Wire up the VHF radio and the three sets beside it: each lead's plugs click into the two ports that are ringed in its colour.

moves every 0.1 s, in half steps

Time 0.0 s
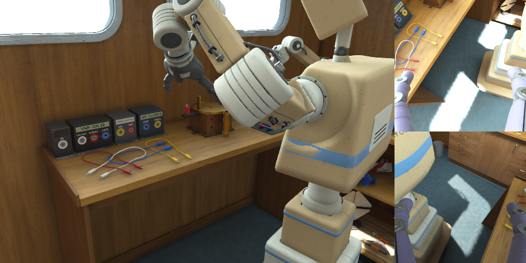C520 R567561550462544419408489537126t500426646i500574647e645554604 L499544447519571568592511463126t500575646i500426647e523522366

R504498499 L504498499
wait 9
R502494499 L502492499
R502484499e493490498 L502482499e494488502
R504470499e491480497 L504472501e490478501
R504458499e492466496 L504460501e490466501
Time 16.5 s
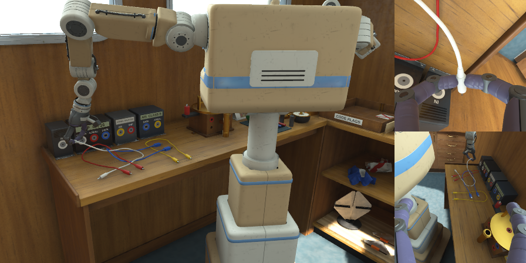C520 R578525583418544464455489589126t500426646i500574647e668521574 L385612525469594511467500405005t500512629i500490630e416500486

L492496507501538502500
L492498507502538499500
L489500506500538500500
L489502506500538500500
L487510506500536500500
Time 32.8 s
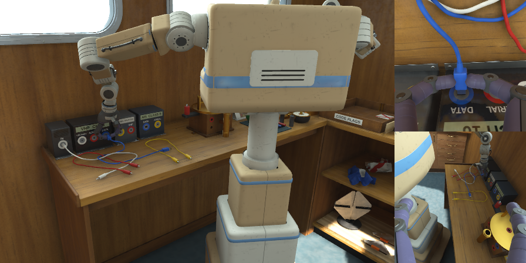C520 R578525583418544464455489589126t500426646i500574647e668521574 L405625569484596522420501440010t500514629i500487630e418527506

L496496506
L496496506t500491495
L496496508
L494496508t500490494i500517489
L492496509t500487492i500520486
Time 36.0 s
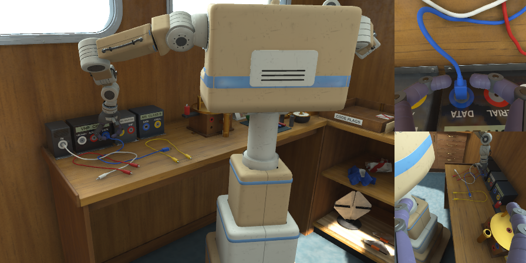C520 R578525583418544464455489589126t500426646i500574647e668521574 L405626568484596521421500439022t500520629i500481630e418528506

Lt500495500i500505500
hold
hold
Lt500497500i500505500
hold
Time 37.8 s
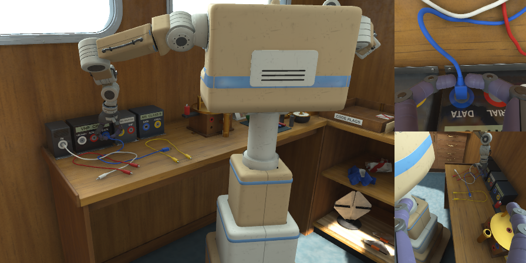C520 R578525583418544464455489589126t500426646i500574647e668521574 L405626568484596521421500439010t500514630i500487631e418528506

L497496503t500488493i500520487
L496496506t500486491i500523484
L494496508t500484489i500526481
L493496511t500482487i500528478
L490496514t500480485i500531474
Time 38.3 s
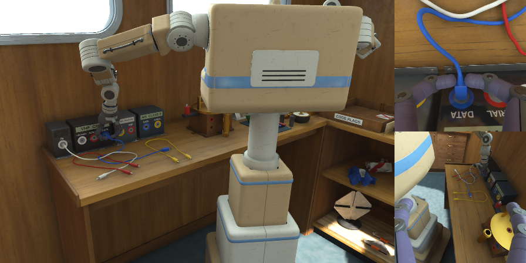C520 R578525583418544464455489589126t500426646i500574647e668521574 L405626568484597520421500439010t500513630i500487631e419529507

L488496515t500478483i500533471e501500516
L489494516
L487494517i500533472
hold
hold
L493496511t500488492i500520488
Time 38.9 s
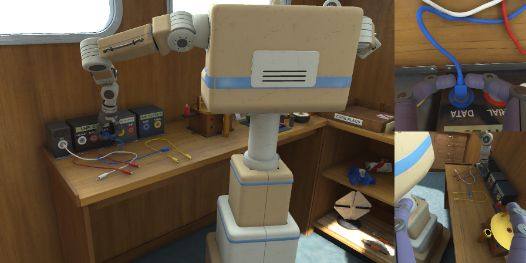C520 R579525583418544464455489589126t500426646i500574647e667521574 L405626568484597520421500439010t500514630i500487631e419528508

L496496508t500500499i500501500
L501496504t500502500i500498500
L503496501t500504500i500496500
L504496499t500507500i500492500
Lt500506500
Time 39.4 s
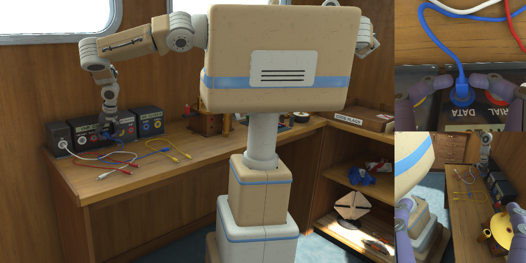C520 R578525584418544464455489589126t500426646i500574647e667521574 L405626569484596521421500439021t500520630i500482631e418528507

Lt500503500i500496500
Lt500499500
Li500500499
hold
hold
L503492497
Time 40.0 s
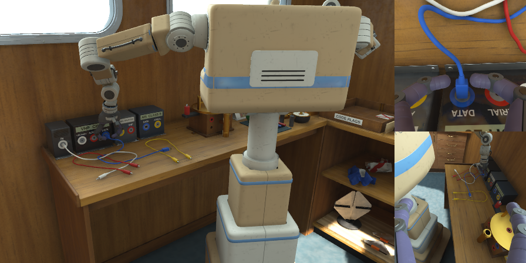C520 R578525583418544464455489589126t500426646i500574647e668521574 L405626568484596521421500439023t500520630i500480630e418528507

L504488494
L509480489
L513472483t500502500i500498500
L522464472
L530460463500502500500
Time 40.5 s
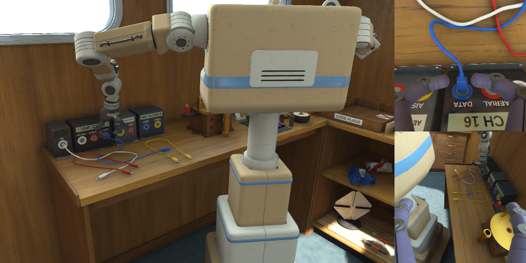C520 R578525583418544464455489589126t500426646i500574647e668521574 L409619564483596521421500439027t500522630i500479630e417523503

L533462461500508500500
L533468466500516500500
L526478477500524500500
L519490487502530499500
L516496497502534499500
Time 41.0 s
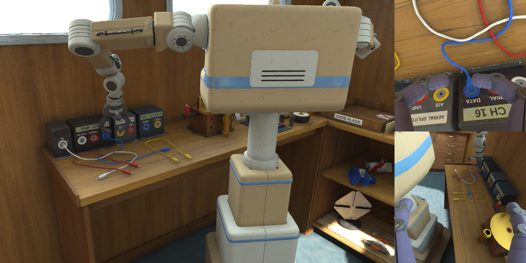C520 R578525583418544464455489589126t500426646i500574647e668521574 L415614558488596525410500456027t500522630i500478630e415514496

L513498502502536499500
L511498503503538501500
L513498502503538501500
L515498499502538499500
L514498497502538499500
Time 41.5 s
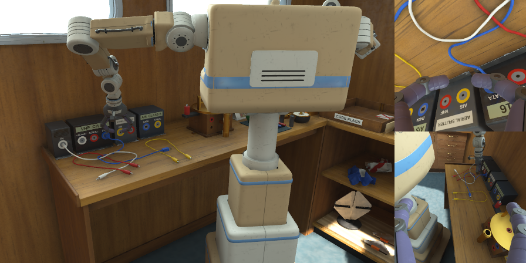C520 R578525583418544464455489589126t500426646i500574647e668521574 L419614559497596529400500490027t500522630i500478630e415513495

L514498497504538501500
L516498497504538501500
L516498497502536499500
L515498495502536499500
L517500494502538499500
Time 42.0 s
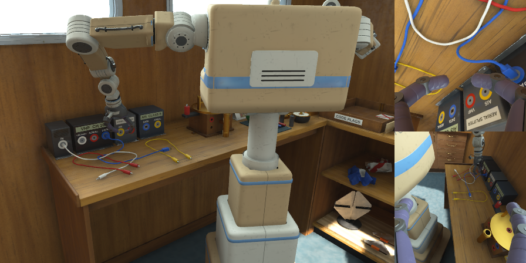C520 R578525583418544464455489589126t500426646i500574647e668521574 L423615558508595531403500525027t500522630i500478630e415512494

L518500492504538499500
L518498490504538499500
L515498489502538499500
L515498489502538499500
L517498488504538499500
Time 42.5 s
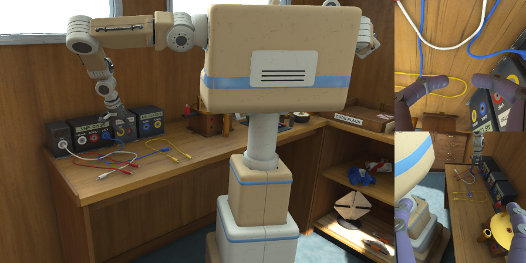C520 R578525583418544464455489589126t500426646i500574647e668521574 L427615556520594528418500558027t500522630i500478630e415512494

L516498486503538497500
L514500485501536497500
L516500484501538497500
L515498482501538497500
L515498482501536497500
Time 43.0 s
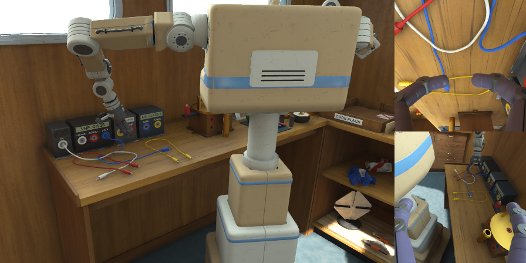C520 R578525583418544464455489589126t500426646i500574647e668521574 L431616552531593521443501582027t500522630i500478630e415513495

L515498480503536497500
L512498479503538497500
L511500477501538497500
L511500475501536497500
L511500475501536497500
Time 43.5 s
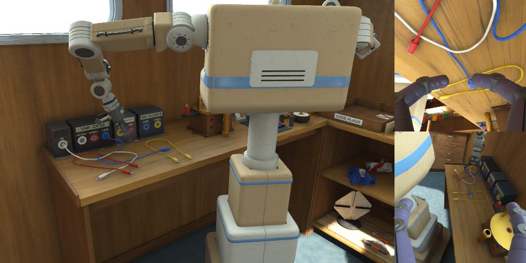C520 R578525583418544464455489589126t500426646i500574647e668521574 L434616546539591511475500597027t500522630i500478630e415516497

L510498473501538496500
L509498472501538496500
L507500470499538496500
L504500469498538494500
L504500469500538494500
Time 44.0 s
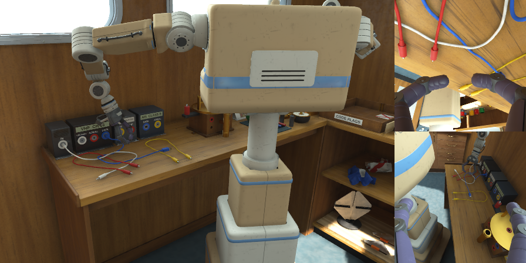C520 R578525583418544464455489589126t500426646i500574647e668521574 L435617538545589495510500599027t500522630i500478630e416519500

L504500467500538494500
L505502465498536494500
L504506463497534492500
L506516466498528494500
L507528470496522495500
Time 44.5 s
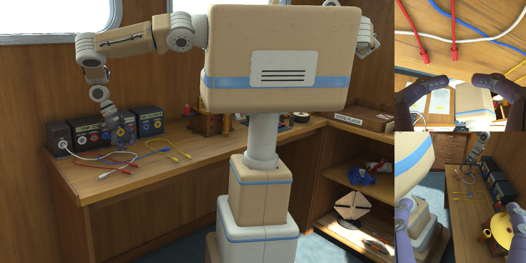C520 R578525583418544464455489589126t500426646i500574647e668521574 L436620529547586481539499592027t500522630i500478630e417524503

L511536477497512497500
L512536485500506500500
L510528492
L509520495
hold
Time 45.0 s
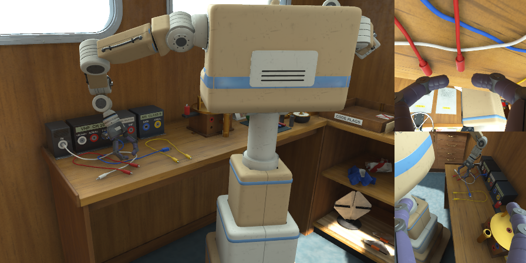C520 R578525583418544464455489589126t500426646i500574647e668521574 L438628527547586478543500590027t500522630i500478630e419530506

L504500499500500500500
hold
hold
L505504496
L508512493500498500500
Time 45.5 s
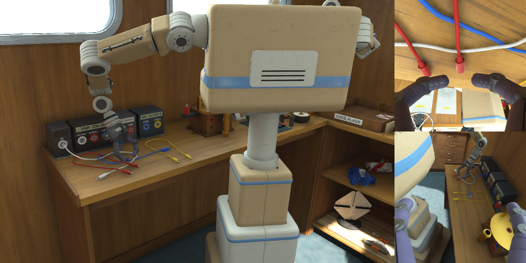C520 R578525583418544464455489589126t500426646i500574647e668521574 L439630527547586478543500590027t500522630i500478630e419530506

L512522492500496500500
L514528491
L511528494
L508522497
L504514499
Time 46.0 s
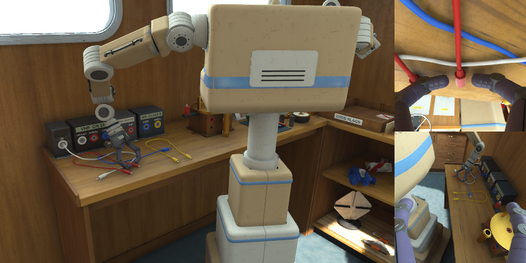C520 R578525583418544464455489589126t500426646i500574647e668521574 L441637526547585478542500591027t500522630i500478630e421535507

L501506497
L501502497
hold
hold
Lt500495501i500504501
hold
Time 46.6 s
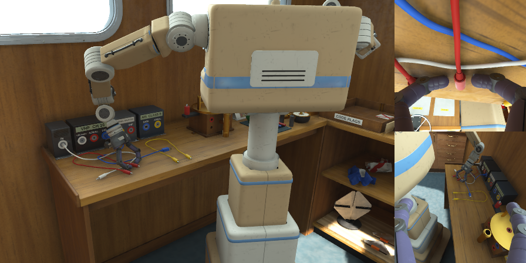C520 R578525583418544464455489589126t500426646i500574647e668521574 L441637526547586479542500591025t500521630i500479630e421536508

Li500504501
Lt500497500i500505500
hold
Lt500498500i500505500
Lt500498501i500504501
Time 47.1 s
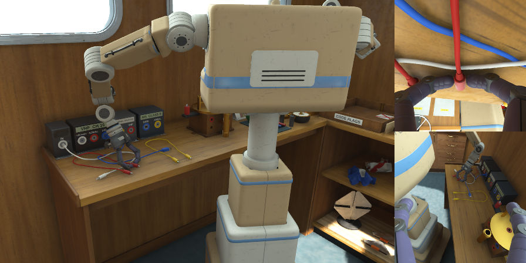C520 R578525583418544464455489589126t500426646i500574647e668521574 L441637526547586479542500591013t500515629i500485630e421536508

Lt500497501i500504501
Lt500502500i500500501
Lt500494496i500512493
Lt500486490i500523483
Lt500480486i500529476
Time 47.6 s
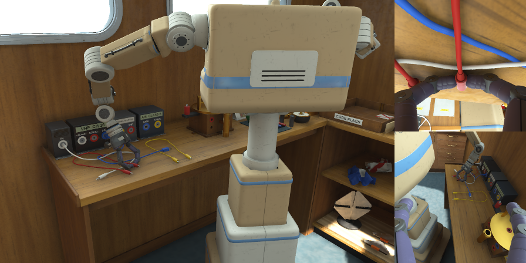C520 R578525583418544464455489589126t500426646i500574647e668521574 L441638526547586479542500591008t500514628i500489629e421536508

Lt500483489i500525481
Lt500481487i500528478
hold
Lt500479486i500530476
hold
L501496497
L501492496
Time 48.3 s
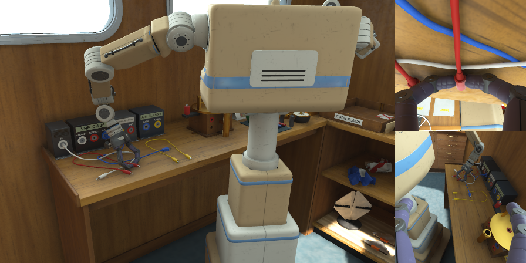C520 R578525583418544464455489589126t500426646i500574647e668521574 L441637526547586479542500591008t500513629i500488630e421536508

L503480495t500481487i500529477
L503464497t500485489i500526481
L502450499500496500500t500488492i500521486
L501438502500492500500t500491495i500516491
L499440504500488500500
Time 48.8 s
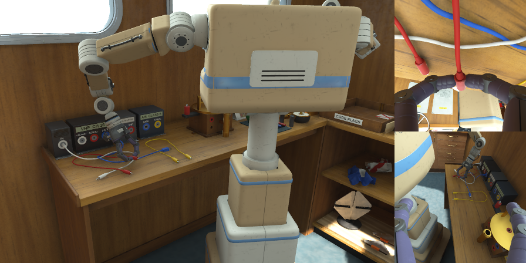C520 R578525583418544464455489589126t500426646i500574647e668521574 L441628526547586480539500592008t500513629i500488630e418528503

L496450508498480501500t500490494i500518489
L495462510497470499500
L494474513497464499500t500491494i500516490
L494480513498462501500
L492482513500462500500
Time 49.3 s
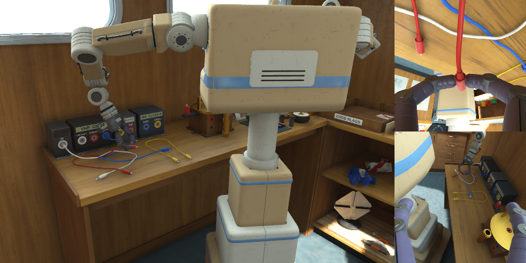C520 R578525583418544464455489589126t500426646i500574647e668521574 L439619529551586492513502599008t500513629i500489630e416519498

L491484511500462500500
L489484512498460501500
L488484515498460501500
L488486515499462498500
L488488515499462498500
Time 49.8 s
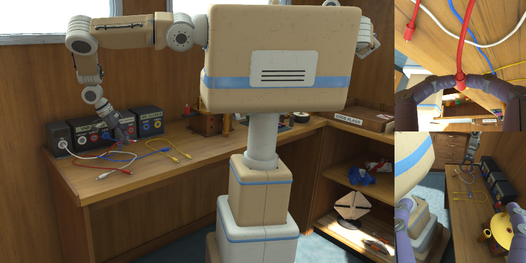C520 R578525583418544464455489589126t500426646i500574647e668521574 L435615534551585509477504597008t500513629i500489630e415511493

L487488513498462501500
L485488513498460501500
L487488513499460498500
L485490511499462498500
L485492511498462501500
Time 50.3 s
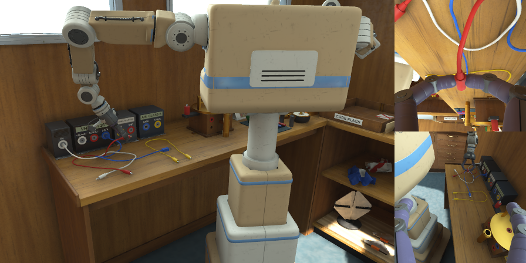C520 R578525583418544464455489589126t500426646i500574647e668521574 L431613539546585525444506583008t500513629i500489630e415505491

L483492512498460501500
L483492512499460498500
L483492512499460498500
L483494512500462500500
L482494510500462500500e502498487
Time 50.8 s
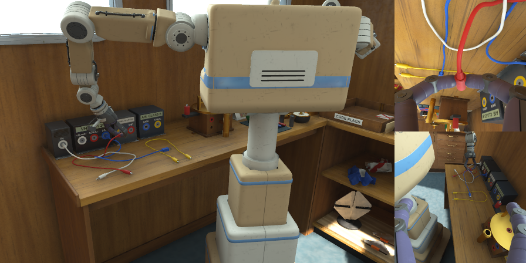C520 R578525583418544464455489589126t500426646i500574647e668521574 L425612543535585539418508556008t500513629i500489630e416502489

L482496508499462498500
L482496508499462498500
L482498508499462498500
L480498509500462500500
L479500507500460500500
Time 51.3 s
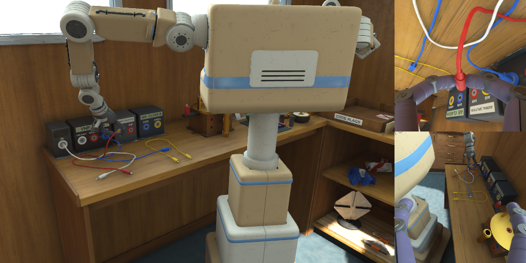C520 R578525583418544464455489589126t500426646i500574647e668521574 L419612546520585548403510524008t500513629i500489630e416502486

L481500506501460497500
L481500506501460497500
L479500505500462500500
L479502505500462500500
L480504504501462497500
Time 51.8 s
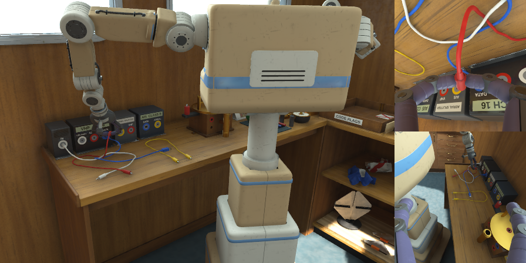C520 R578525583418544464455489589126t500426646i500574647e668521574 L413613548503585552401511488008t500513629i500489630e416503486

L478504503501460497500
L477504501500462500500
L480506503500462500500
L480508503502462499500
L480510504502466499500
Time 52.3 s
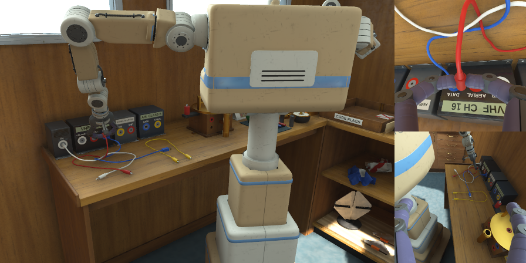C520 R578525583418544464455489589126t500426646i500574647e668521574 L406616549486585551412513454008t500513629i500489630e416506488

L478514510500472500500
L476520516500480500500
L476524523500486500500
L477528527
L482524523
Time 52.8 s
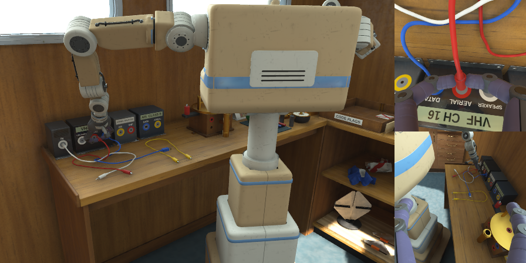C520 R578525583418544464455489589126t500426646i500574647e668521574 L399622554478585548422514439008t500513629i500489630e415513492

L491514516500500500500
L496504508
hold
L501498497
hold
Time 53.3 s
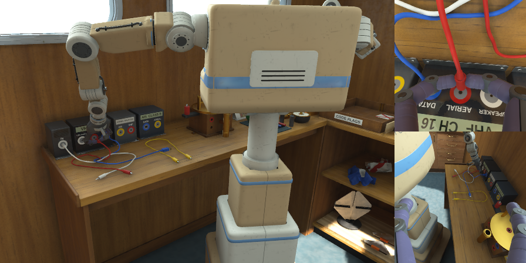C520 R578525583418544464455489589126t500426646i500574647e668521574 L397625557478585548422514439008t500513629i500489630e416516494

hold
hold
L501496502
L496496508500502500500
L494498515503504501500
L491498518
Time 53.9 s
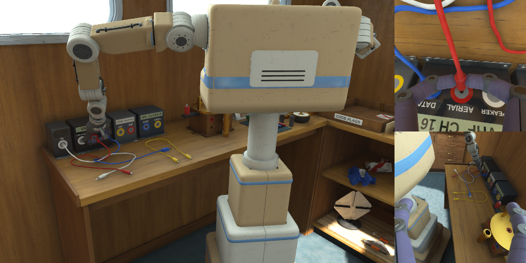C520 R578525583418544464455489589126t500426646i500574647e668521574 L396625559478584549421514441008t500513629i500489630e416517495

L491498516
L492496513
L493496511
L496496508501502502500
L496496506
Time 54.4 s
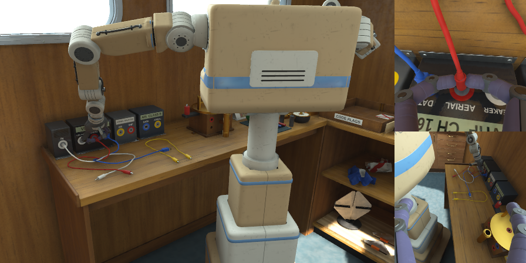C520 R578525583418544464455489589126t500426646i500574647e668521574 L394625562478584549420514441008t500513629i500489630e416519496

L494496508t500488493i500519487
L494496508t500486492i500522485
L493496511t500484490i500525482
L491494511t500483488i500527479
L490494514t500481486i500530476
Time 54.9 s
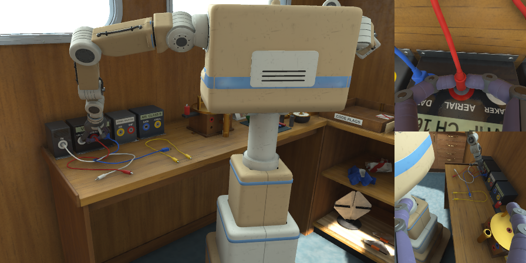C520 R578525583418544464455489589126t500426646i500574647e667521574 L393626563479584549420514441008t500513629i500488630e416520497

L490494514t500480485i500531474
L492494513
L490494514t500480486
L489494516
hold
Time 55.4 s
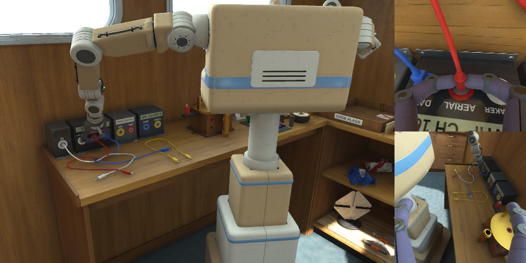C520 R579525583418544464455489589126t500426646i500574647e667521574 L392626564479585549420514442008t500513629i500488630e416521498

hold
hold
L493494511t500489493i500518489
L498494507t500500501i500501500
L501496504t500502500i500498500
L504496501t500504500i500496500
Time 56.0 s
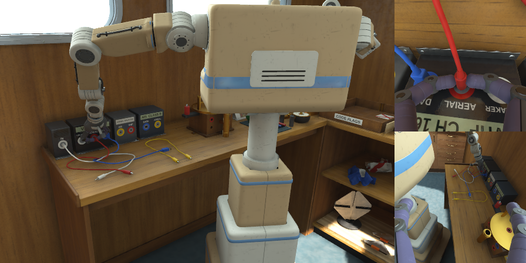C520 R578525584418544464455489589126t500426646i500574647e667521574 L392626564478584550420514441011t500515629i500487630e416520497

Lt500505500i500494501
Lt500505501
Lt500503501i500494501
Lt500500501i500494501
Lt500499500
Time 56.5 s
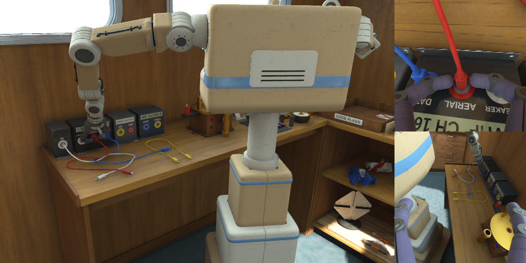C520 R578525583418544464455489589126t500426646i500574647e668521574 L392625564478584550420514441020t500520630i500483630e416520497

Li500494502
hold
L506494498
L507490496i500495502
L511482490
